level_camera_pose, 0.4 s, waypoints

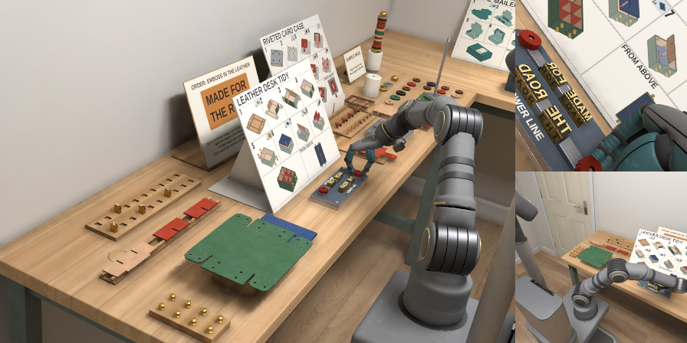R 375 853 1720, -1 100 0, -96 -1 29, 15, tips 8 22 104, 13 51 105, 4 50 105. Base. Camera 887, 6 46 89, 99 -12 0
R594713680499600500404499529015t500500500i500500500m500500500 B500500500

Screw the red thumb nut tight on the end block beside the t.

R594713680500600499406500535000t511527489i503480491m500492496
